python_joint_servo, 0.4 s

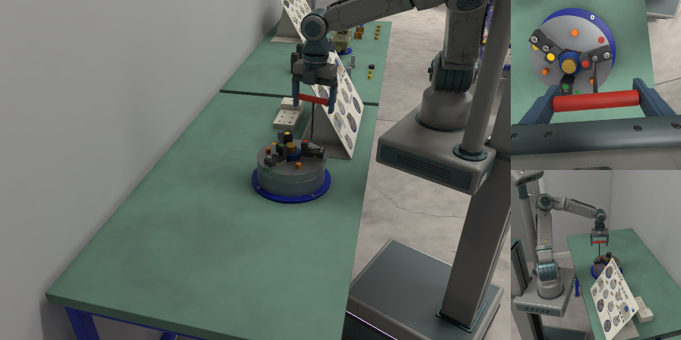R joints -114 38 -80 111 42 67 96, 304 365 1109, 0 2 -100, -98 -20 0, 95. Torso joints 595. Base. Camera -357 1366 1679, 56 -62 -55, -76 -65 -4
arm.servo_j([-1.994, 0.668, -1.400, 1.941, 0.738, 1.176, 1.683])
arm.gripper.move(0.095)
torso.move(0.595)
base.move(0.000, 0.000, 0.000)

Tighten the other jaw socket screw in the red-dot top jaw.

arm.servo_j([-1.924, 0.513, -1.217, 1.941, 0.562, 1.084, 1.010])
arm.gripper.move(0.085)
